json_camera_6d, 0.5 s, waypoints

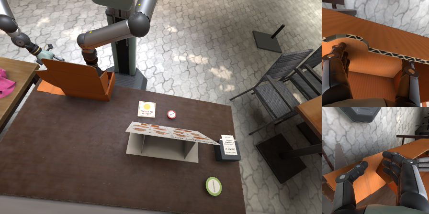R -642 -246 977, 40 46 79, 91 -13 -39, 34, tips 0 -27 145, 23 25 146, 0 25 146, -23 25 146. L -423 -149 991, -17 60 78, 98 1 21, 126, tips 0 76 145, 23 -74 146, 0 -74 147, -23 -74 147. Base. Camera 883, 16 -46 -87
{"right": {"position": [-0.642, -0.246, 0.977], "rotation": [0.082, -0.876, 0.474, 0.912, -0.126, -0.390], "gripper": 0.034, "thumb": [0.000, -0.027, 0.145], "index": [0.023, 0.025, 0.146], "middle": [0.000, 0.025, 0.146], "ring": [-0.023, 0.025, 0.146]}, "left": {"position": [-0.423, -0.149, 0.991], "rotation": [-0.115, -0.798, 0.591, 0.978, 0.013, 0.207], "gripper": 0.126, "thumb": [0.000, 0.076, 0.145], "index": [0.023, -0.074, 0.146], "middle": [0.000, -0.074, 0.147], "ring": [-0.023, -0.074, 0.147]}, "base": [0.000, 0.000, 0.000]}

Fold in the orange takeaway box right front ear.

{"right": {"position": [-0.580, -0.192, 0.960], "rotation": [0.085, -0.876, 0.475, 0.912, -0.123, -0.390], "gripper": 0.034, "thumb": [0.000, -0.027, 0.145], "index": [0.023, 0.025, 0.146], "middle": [0.000, 0.025, 0.146], "ring": [-0.023, 0.026, 0.146]}, "left": {"position": [-0.425, -0.146, 0.999], "rotation": [-0.116, -0.797, 0.593, 0.976, 0.019, 0.217], "gripper": 0.117, "thumb": [0.000, 0.060, 0.150], "index": [0.023, -0.059, 0.151], "middle": [0.000, -0.074, 0.147], "ring": [-0.023, -0.073, 0.147]}, "base": [0.000, 0.000, 0.000]}
